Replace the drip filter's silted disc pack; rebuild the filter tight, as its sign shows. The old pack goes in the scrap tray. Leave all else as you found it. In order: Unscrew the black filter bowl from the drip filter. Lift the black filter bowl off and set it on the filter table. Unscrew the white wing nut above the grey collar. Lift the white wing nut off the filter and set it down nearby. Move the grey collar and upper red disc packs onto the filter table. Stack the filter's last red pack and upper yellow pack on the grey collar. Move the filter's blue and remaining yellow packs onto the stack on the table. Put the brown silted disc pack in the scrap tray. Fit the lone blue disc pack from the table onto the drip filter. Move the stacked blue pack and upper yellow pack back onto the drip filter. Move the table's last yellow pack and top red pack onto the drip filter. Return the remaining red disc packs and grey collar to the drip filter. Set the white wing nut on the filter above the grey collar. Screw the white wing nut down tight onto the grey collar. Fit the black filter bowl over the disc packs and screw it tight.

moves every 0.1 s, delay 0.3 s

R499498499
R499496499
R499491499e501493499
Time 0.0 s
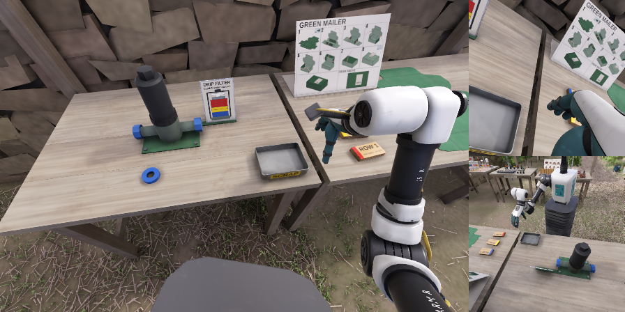C553 R561601331500600500514500599096t515488623i521606624m504606625r487607622l472604602e581613262 E508547

R498484499e499485497
R498476499501500500500e498477495
R498472499e498474496
R499469499e499472499
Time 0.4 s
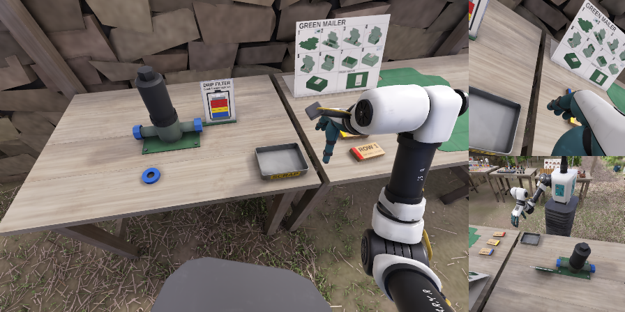C553 R561600332500600500514500599096t515488623i521606624m504606625r487607622l472604602e581613263 E508547

R499471499e499473499
R499475500e499475497
R499477499e498476496
R499478499e499477495
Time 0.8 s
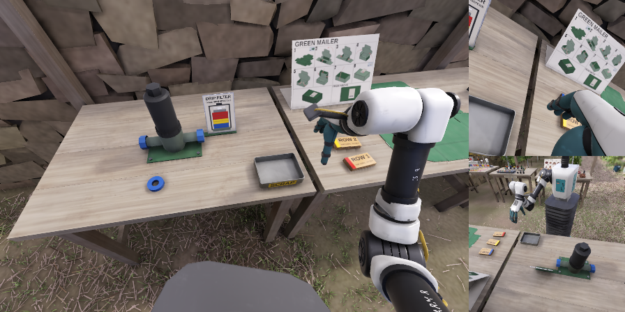C551 R562599336500600501514499599096t515488623i521606624m504606625r487607622l472604602e581613267 E508547

R499477499e499477496
R499479500e499478495
R499477500e499476497
R499477499e499476497
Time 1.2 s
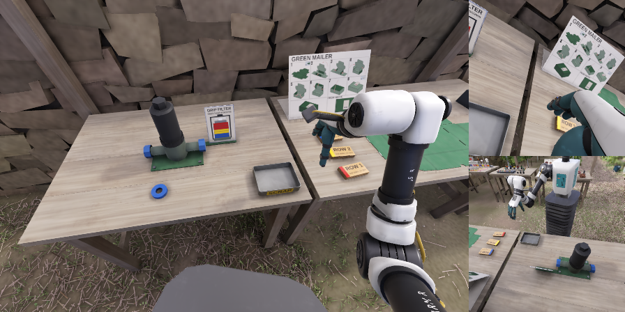C549 R562600339499600500514500599096t515488623i521606624m504606625r487607622l472604602e580614269 E508547

R498477499e499477497
R498478499e499477496
R498478499e499477496
R499477499e500476497
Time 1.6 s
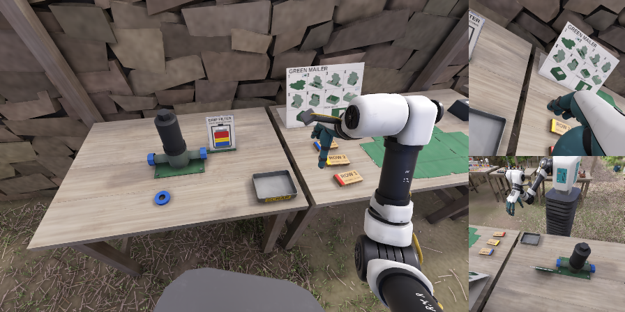C548 R563601342500600500514500599096t515488623i521606624m504606625r487607622l472604602e580614271 E508547

R499480499e500478496
R499485500e500481494
R499492500e500488495
hold
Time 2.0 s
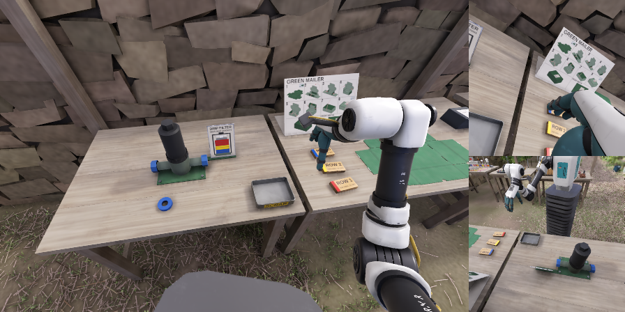C547 R563602344500600500514500599096t515488623i521606624m504606625r487607622l472604602e579615272 E508547

hold
hold
hold
hold
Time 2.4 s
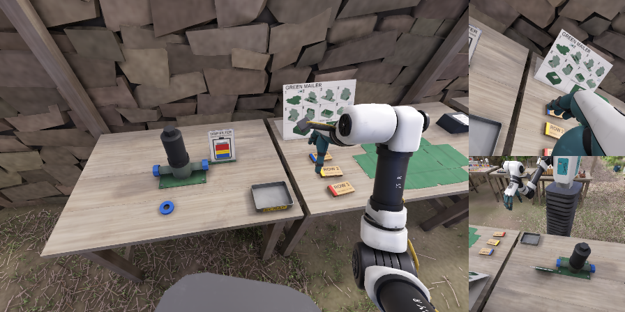C547 R563606345500600500514500599096t515488623i521606624m504606625r487607622l472604602e579615270 E508547

B500500501
B500500506
B500500516
B500500527
B500500537
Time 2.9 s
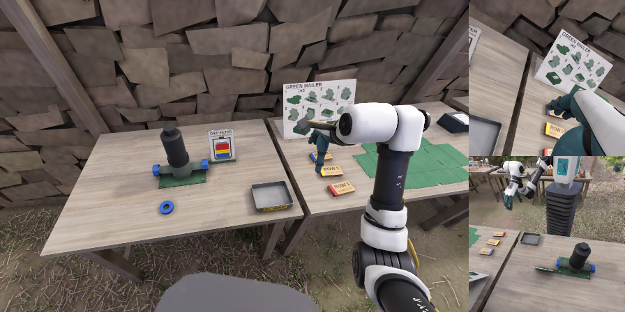C547 R563605345500600500514500599096t515488623i521606624m504606625r487607622l472604602e579615271 E508547

R498498499 B500500545
B500500554
B500500562
B500500568
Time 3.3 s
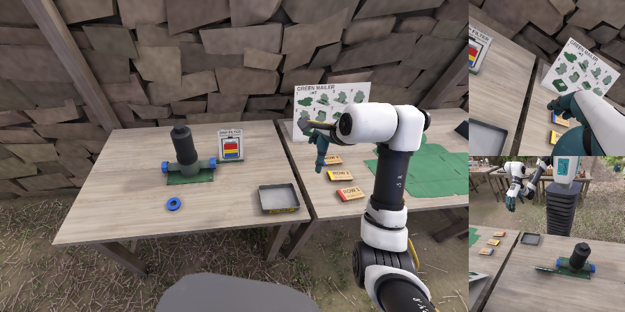C547 R563605345499600500514500599096t515488623i521606624m504606625r487607622l472604602e579615271 E508547

B500500573
B500500577
B500500580
B500500582
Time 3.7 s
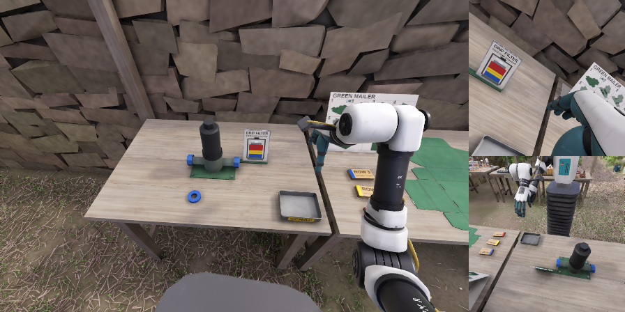C547 R563605345499600501514500599096t515488623i521606624m504606625r487607622l472604602e579615271 E508547

B500500582
B500500582
B500500579
B500500574
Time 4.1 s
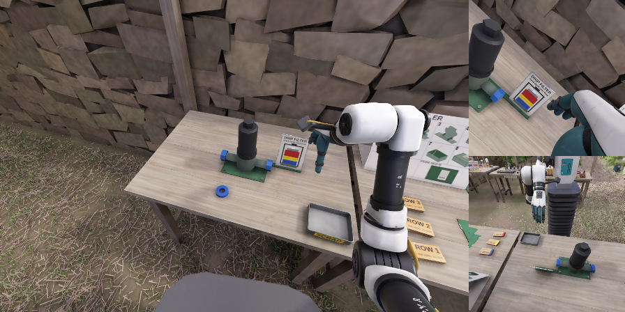C547 R563605345500600500514500599096t515488623i521606624m504606625r487607622l472604602e579615270 E508547

B500500570
B500500564
B500500557
B500500549
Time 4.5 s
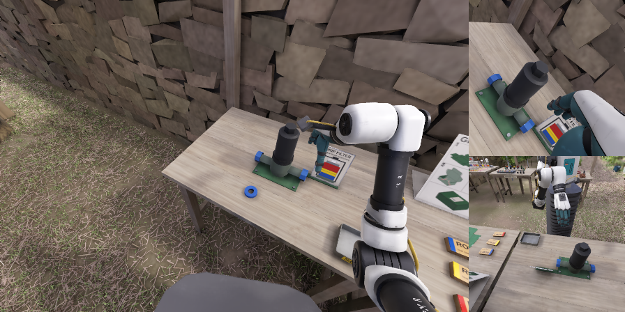C547 R563605345500600500514500599096t515488623i521606624m504606625r487607622l472604602e579615270 E508547

B500500539
R499498499 B500500530
B500500520
B500500510
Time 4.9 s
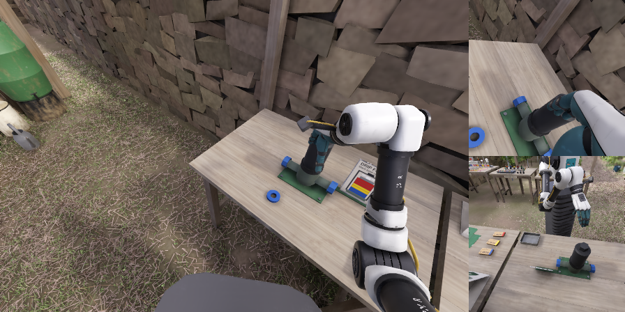C547 R563605344500600500514500599096t515488623i521606624m504606625r487607622l472604602e579615270 E508547

hold
hold
hold
E489500
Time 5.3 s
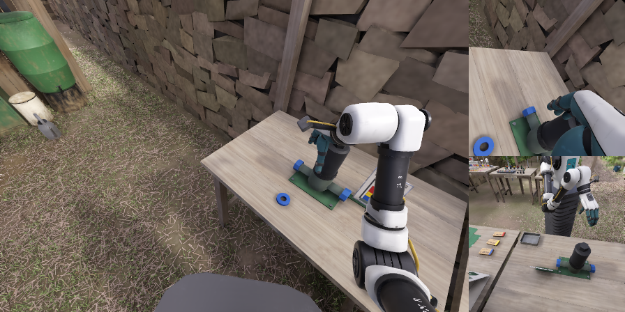C547 R563605344500600500514500599096t515488623i521606624m504606625r487607622l472604602e579615270 E508547

E464501
E430501
E397502
E374502
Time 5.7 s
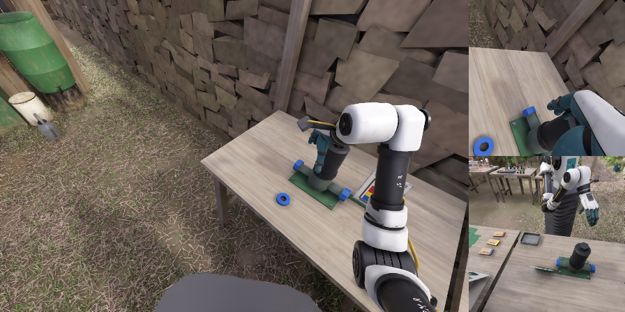C547 R562605345500600501513500599096t515488623i521606624m504606625r487607622l472604602e579615271 E508547

E364502
E370502
E390502
E424501
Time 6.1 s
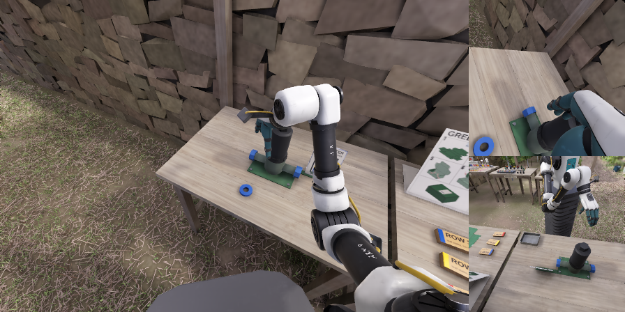C547 R515605359499600500477500597096t515488623i521606624m504606625r487607622l472604602e557615295 E487547

hold
hold
hold
hold
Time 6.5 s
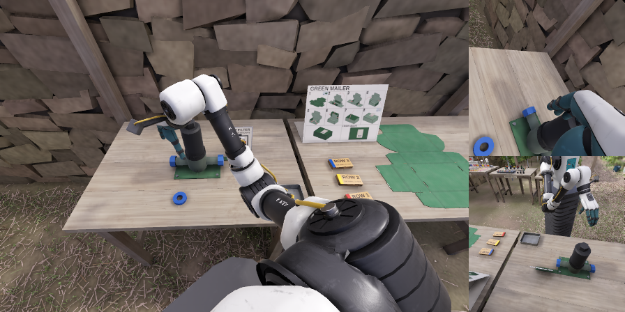C548 R451604349499600500433500575096t515488623i521606624m504606625r487607622l472604602e517614313 E458547

hold
hold
hold
R492496495499502507500
R483493491497505515500
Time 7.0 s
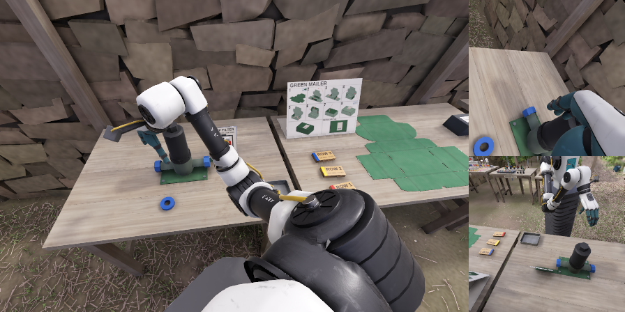C548 R443604345499600500429500570096t515488623i521606624m504606625r487607622l472604602e512614314 E455547

R472489483493508526500
R466485476488510534500
R465480468482511540500
R469476463476511543500
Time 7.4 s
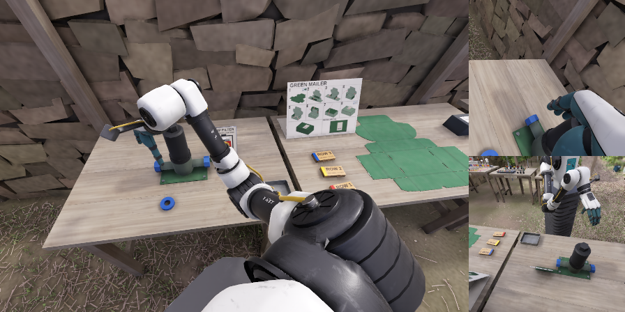C548 R438603343487599498432493573096t515488623i521606624m504606625r487607622l472604602e512615313 E455547

R477472462471509543500
R484468463467508543500
R492463467466506541500
R499459471465504541500
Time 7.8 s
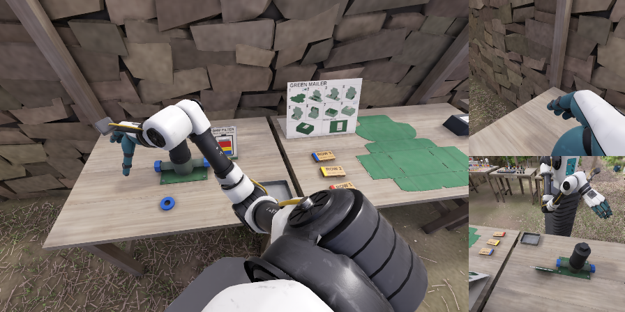C548 R424595331437575480452482586096t515488623i521606624m504606625r487607622l472604602e516622306 E455547

R508454478466502542500
R516450484468501543500
R525443493475501545500
R532440501483503545500
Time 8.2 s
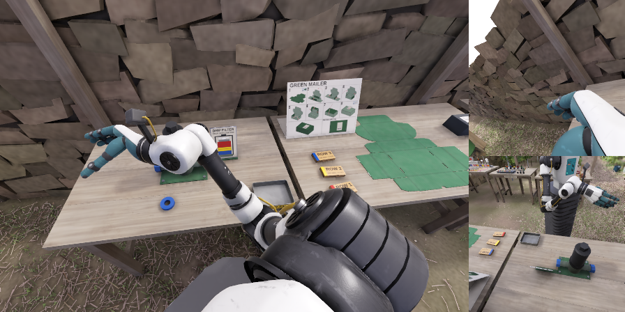C548 R420578319408517464464501593096t515488623i521606624m504606625r487607622l472604602e523629295 E455547

R539438506494507544500
R543441508502511541500
R551445508507514540500
R557451507507514541500
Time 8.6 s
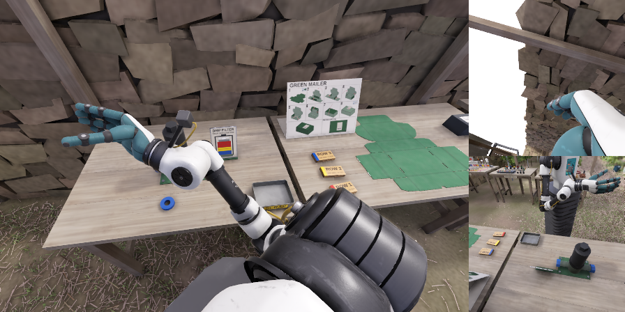C548 R431554317417453470463507592096t515488623i521606624m504606625r487607622l472604602e529632287 E455547

R562459512501509543500
R563467519496501546500
R558480531490492548500
R552491541487485548500
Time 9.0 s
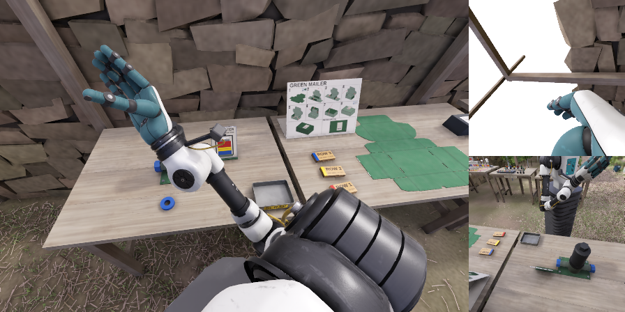C548 R453533321449417477481485597096t515488623i521606624m504606625r487607622l472604602e529633285 E455547

R542502549486480547500
R536510554486477547500
R527518557486476546500
R520524558487476546500
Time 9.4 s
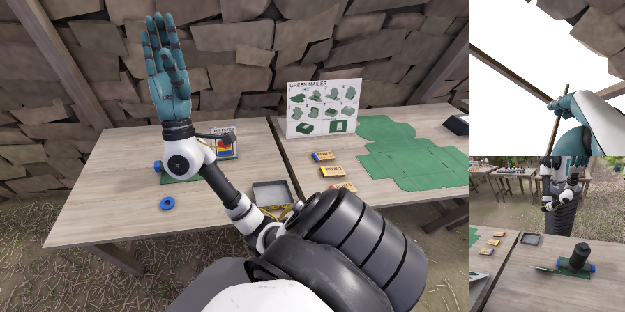C548 R478526334510401488478486597096t515488623i521606624m504606625r487607622l472604602e524631289 E455547

R511531559488476547500
R505536558489477548500
R496541556489479549500
R489543553489482550500
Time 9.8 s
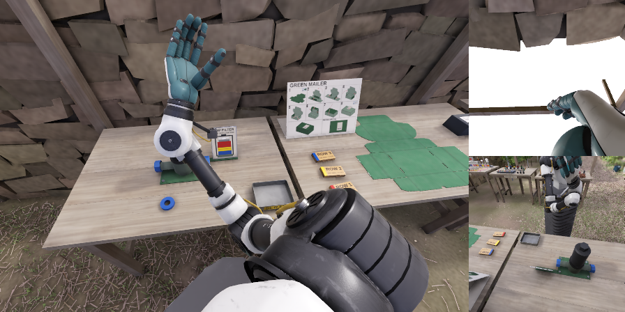C548 R491535358565426516458482589096t515488623i521606624m504606625r487607622l472604602e513628293 E455547

R481546549489485551500
R474547543490487551500
R467548537490491552500
R461548531489494553500
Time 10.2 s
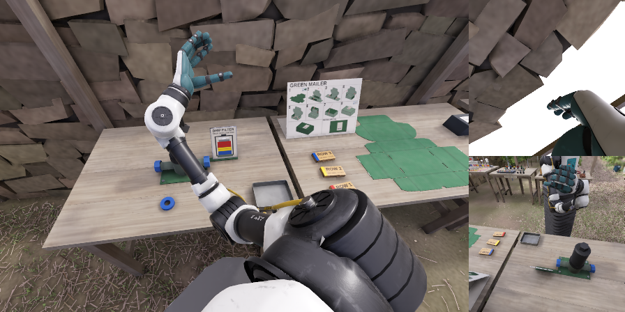C548 R490554381588483544453463580096t515488623i521606624m504606625r487607622l472604602e502622298 E455547

R455547522487499552500
R450547514485503551500
R446545505483508550500
R445542497482513548500
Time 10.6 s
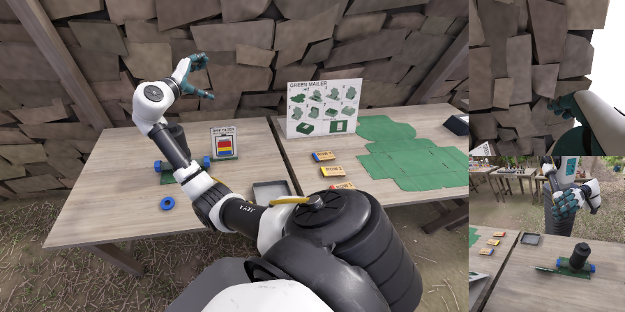C548 R477577395572548550476449583096t515488623i521606624m504606625r487607622l472604602e491613303 E455547

R448537487480517542500
R453532480480519535500
R464524478482518526500
R476516481486515517500
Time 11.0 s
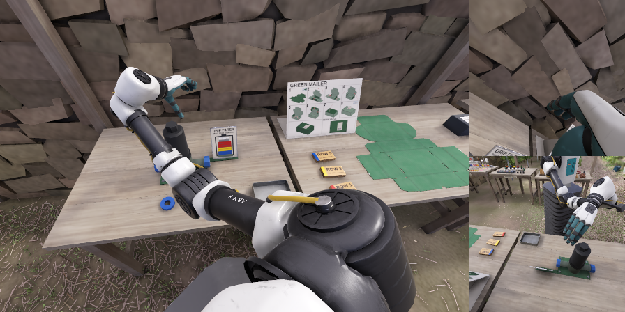C548 R455597396529592526517468593096t515488623i521606624m504606625r487607622l472604602e481601306 E455547

R488507488492508508500
R496502494497503503500
hold
hold
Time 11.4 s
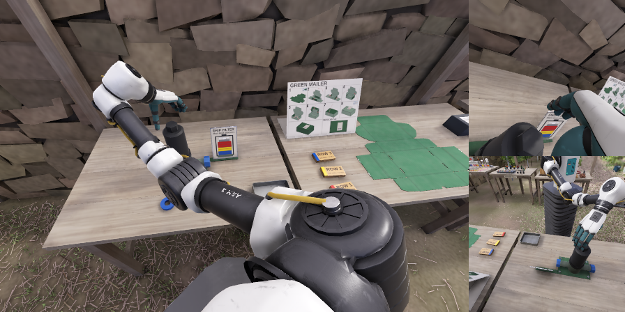C548 R441607388501600501544499590096t515488623i521606624m504606625r487607622l472604602e475593307 E455547

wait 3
R500497498
R499496498
hold
hold
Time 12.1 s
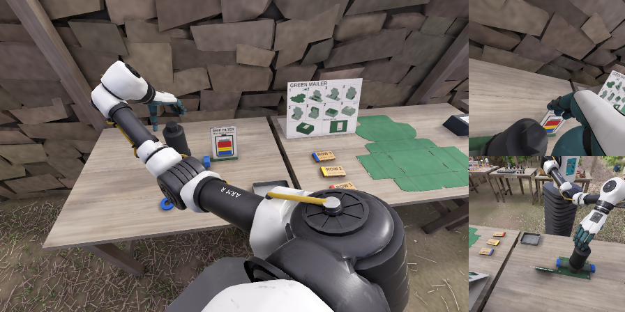C548 R441607387500600500544500590096t515488623i521606624m504606625r487607622l472604602e474592307 E455547

hold
R502508502500501500500t500501500r500496500l500497501
R504519505t500511503i500494502m500497501
R504529504500501500500t500503501i500497501m500496500l500498501
R502532501t500514503i500494502m500496500
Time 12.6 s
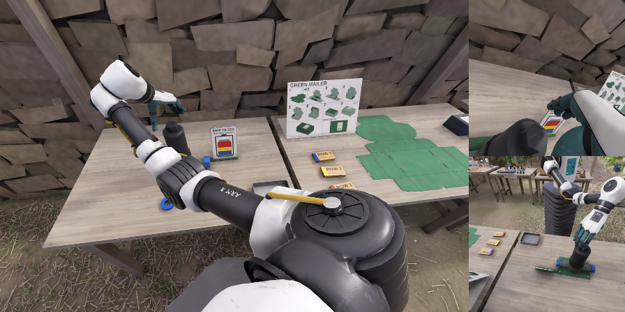C548 R440607387500600500544500590096t515488623i521606624m504606625r487607622l472604602e474592307 E455547

R500531499t500497499i500501500l501498501
R500525498l500499501
R500515498
hold
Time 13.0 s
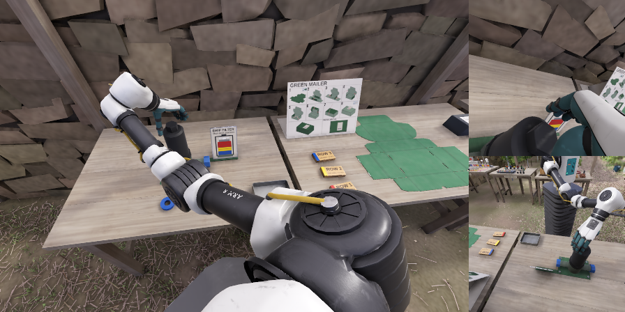C548 R441617389500600500546500589092t515495625i521601626m504603626r488603622l472602603e476596307 E455547

Rl500501500
hold
hold
hold
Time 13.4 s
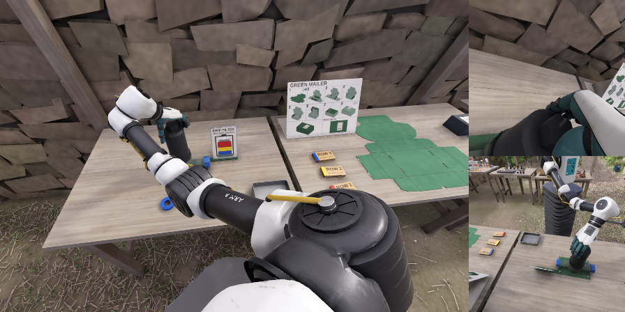C548 R441624389500600500545500589095t515491624i521602626m504602625r488603622l472601604e478598306 E455547

Rt500507500i500503499m500495500r500494500l500495503
Rt500514500m500488500r500488500l500489504
Rt500513500i500502499m500488500r500488500l500490504
Rt500503500m500498500r500496500l500498501
Rt500508501i500494502m500498500r500503500l500505498
Rt501526500i500487503m500494500
Rt502542494i499479503m500488499
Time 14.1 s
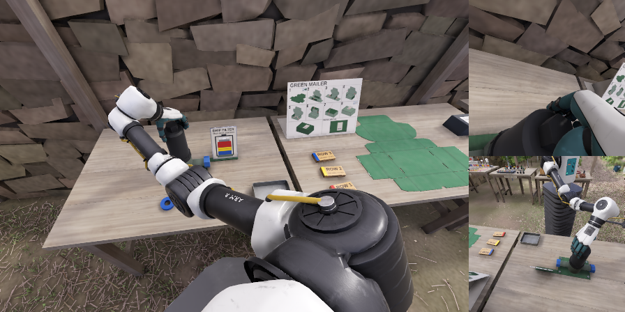C548 R441624389500600500546500589081t515503624i521603625m504596625r488592622l472591608e478598306 E455547

Rt502541494i499480503m500487500
Rt503541492i499478502m501483499r500498500l499501500
R500498499500494500500
R500498499501486500500
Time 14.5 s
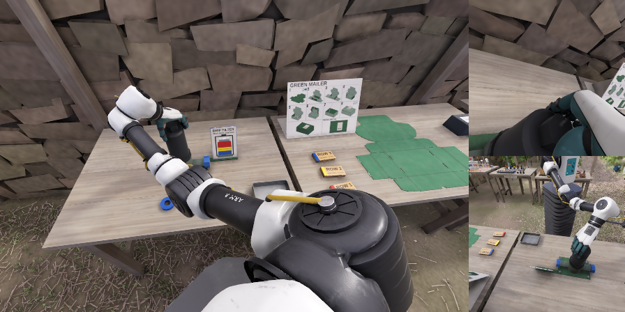C548 R441624389500600500545500589076t515506625i521599626m504596625r488595622l473593608e478598306 E455547

R500498499501476500500i500480502r500499500
R500498499501469500500t498541492m502483499
R500498499501463500500
R500498499501460500500t495541491
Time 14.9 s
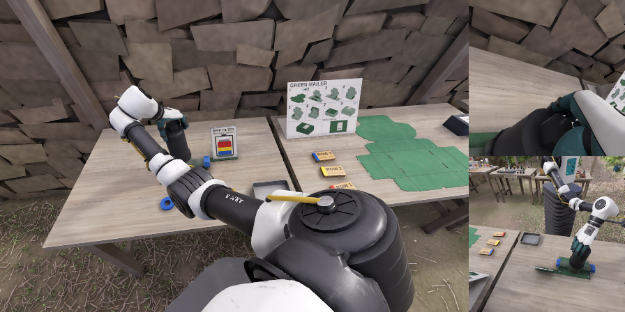C548 R441624389500600499539501592074t518507625i520597626m503596625r488593622l472593608e479600305 E455547

R500498499501460500500
R500498499501463501500
R500498499501476501500
hold
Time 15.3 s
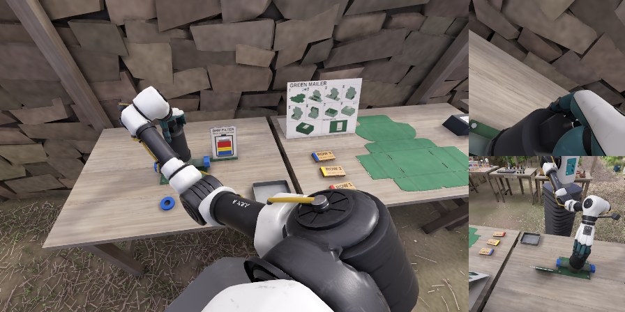C548 R441624389500600499495501600074t516507625i521597626m503596625r488593622l472593608e485607305 E455547

hold
Rt504542492i499482502
R500498500501500500500
hold
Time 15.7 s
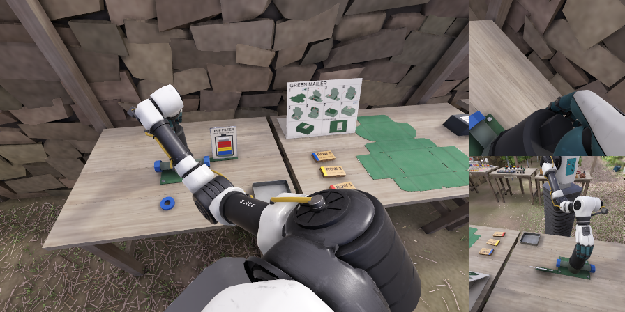C548 R441624389500600499462500592074t513506625i521596627m504596625r488593622l472593608e491610307 E455547

hold
R500498499500500500500
hold
Rt505542492
hold
Rt503526498i499489502m501490500
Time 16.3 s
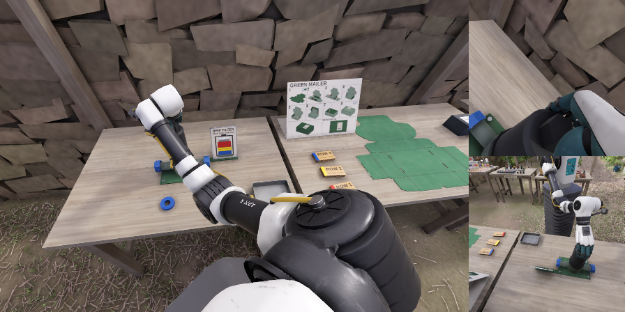C548 R442624389500600499461501592075t513506625i522596627m504596625r488593622l472593608e491610307 E455547

R499498499t500504500i500498500m500498500
Rt499498500i500501500m500502500r500502500l500502499
R499496499t499497500i500503499m500504500r500504500l500504498
R499495501t500497500i500504499m500505500r500505500
R499495506m500502500
R503497514i500499501m500498500
R510497523501501500500i500495501
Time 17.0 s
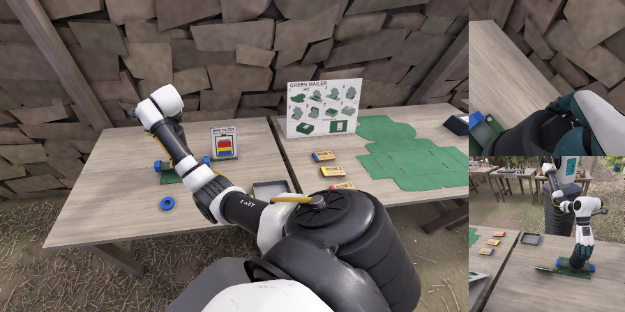C548 R442624389500600500461500592080t513502625i522598626m504598625r488594622l472594608e491610307 E455547

R515497532501502500500t498506501i500493501
R511496538501503501500t498513502
R499496539500503501500t502517503
R484497533500503500500t507518503
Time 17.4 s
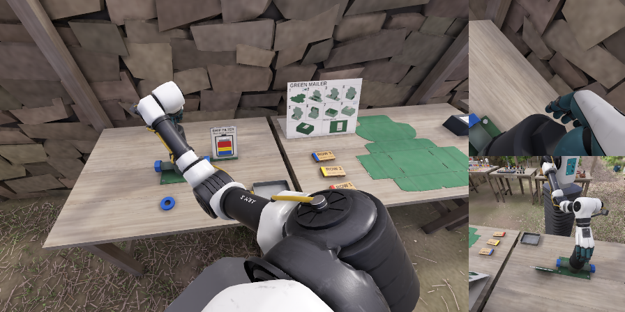C548 R443623393500600499462501592093t514490623i522599626m504598626r488598622l473594607e492608311 E455547

R473497523500503500500t509513502
R468497510501503500500t509508501
R467497498501503500500t508502501
R471497486501503500500t504497501
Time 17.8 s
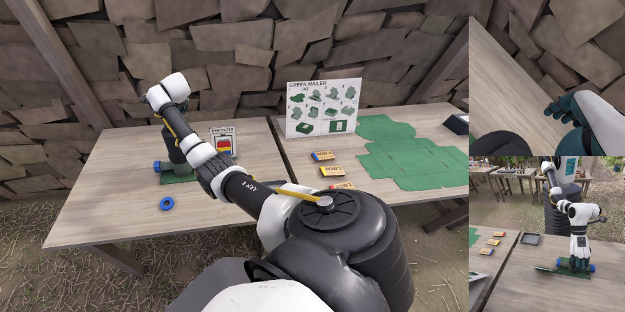C548 R444623407500600499465501594079t507502624i522594627m504598626r488598622l473594607e490597318 E455547

R478497477501503501500t500491500r500501500l499505498
R488498469t498487499i500502499
R499499466500501500500t498484498
R512499466t496481497
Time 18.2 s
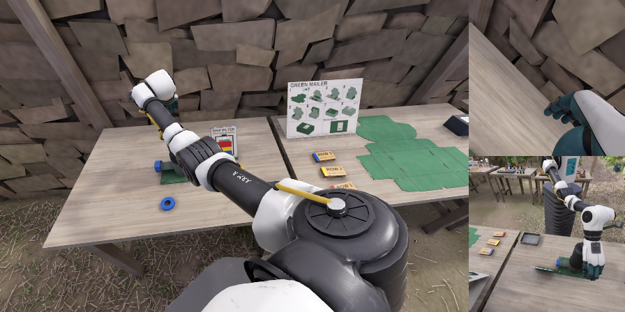C548 R432622409500600500468500595072t516509626i522594627m504598626r488598622l473594607e483587319 E455547

R524499473t491483497
R534498484t489488497
R538498498t488495498
R535498511t488502499
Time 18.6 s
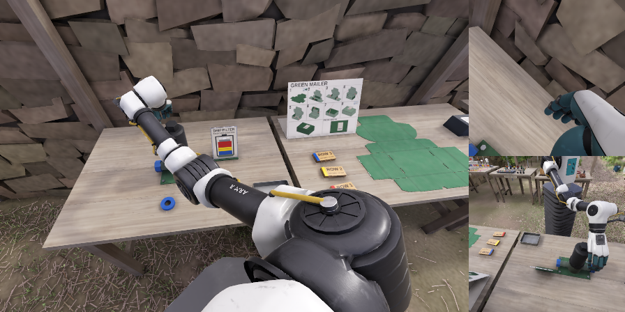C548 R430622397499600500470500595082t522499625i522595626m504598626r488599622l471599605e483597311 E455547

R527498523t490508501
R515497531t494512503
R502496533t499513503
R488497531t505512503
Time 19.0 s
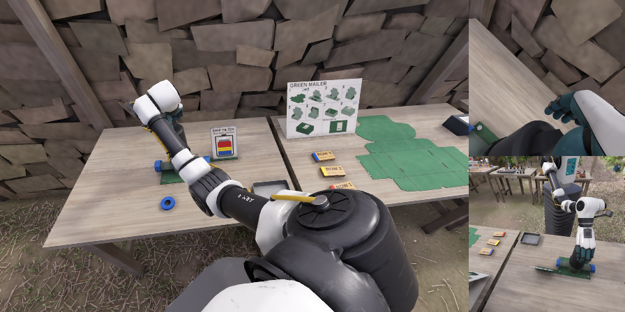C548 R442622395499600500471500596096t513481620i522596626m504598626r488599622l471599605e490606311 E455547

R477497524t509512504
R468497514t512508503
R465497501t513504503
R466497487t515499502
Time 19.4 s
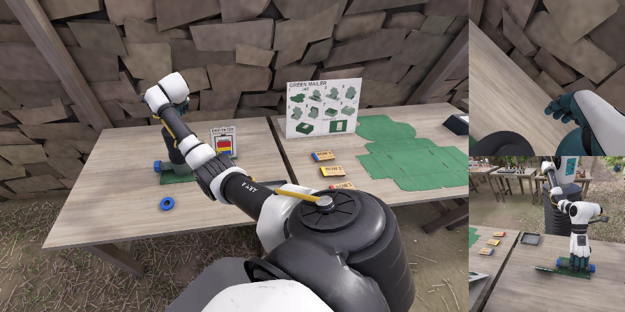C548 R445622407500600500470500595089t502492622i522596626m504598626r488599622l471599605e490598318 E455547

R473498475t513494501
R484499467t509490499
R497499465t504487498
R511499467t499487497
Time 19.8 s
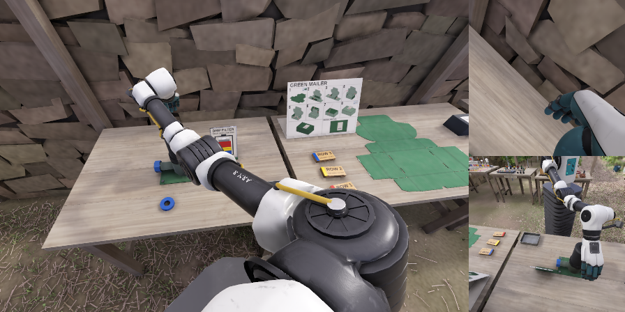C548 R433621409500600500469500595075t512506626i522596626m504598626r488599622l471599605e482586318 E455547

R522498473t495490498
R530498482t494492498
R534497495t492496499
R534497509t490501500
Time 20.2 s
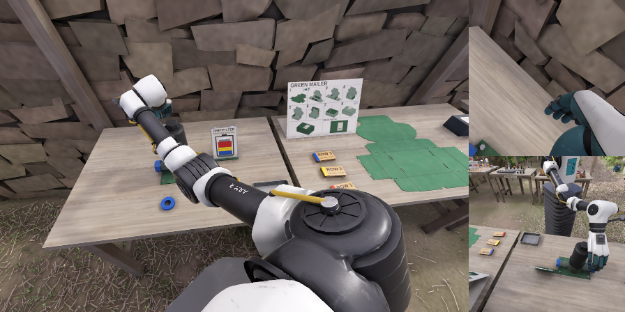C548 R430621398499600500470500595083t524498625i522596626m504598626r488599622l471599605e482597312 E455547

R529497522t489506501
R518497532t488511502
R506497537500503500500t491515503
R494498536500512500500t500514503
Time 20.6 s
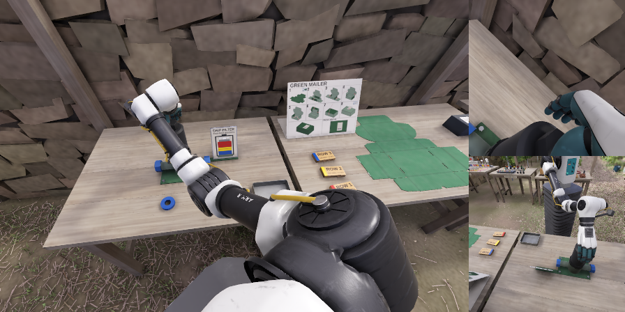C548 R442622394499600500470500596096t523484622i522596626m504598626r488599622l471599605e490606311 E455547

R486497529500521500500t505511503
R479497517501526500500t508509503
R476496503501526501500t511504502
R477497488501526501500t512499501
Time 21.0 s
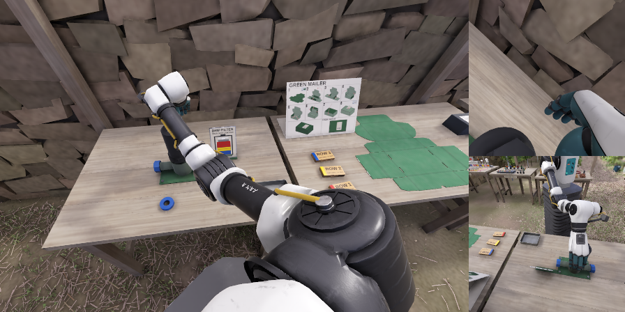C548 R446621406500600499475501597088t504493623i522596626m504598626r488599622l471599605e490598317 E455547

R484498476501526500500t511493500
R492499465500527499500t507488499
R502500457500527499500t501484499
R512501450500526500500t495484498
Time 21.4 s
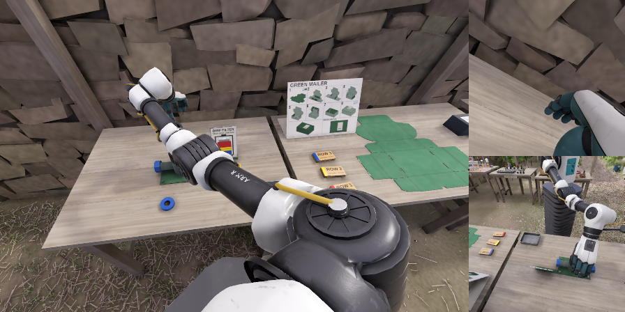C548 R439621410499600500509501600071t512510626i522596626m504598626r488599622l471599605e480584318 E455547

R515500453500522500500t492489498
R511499471500513500500t492494498
R503498489t496500500i499501500
Rt498503501i499501500
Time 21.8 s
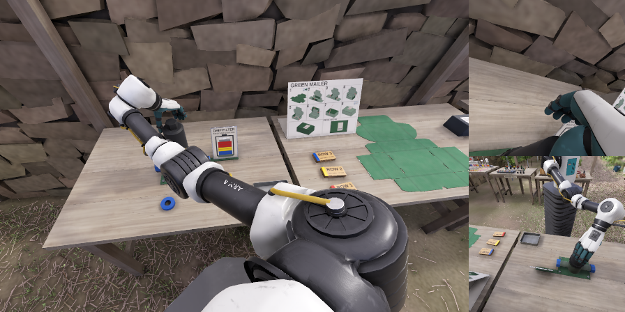C548 R439621396499600500543500590085t522497625i522596626m504598626r488599622l471599605e477591310 E455547

hold
hold
hold
hold
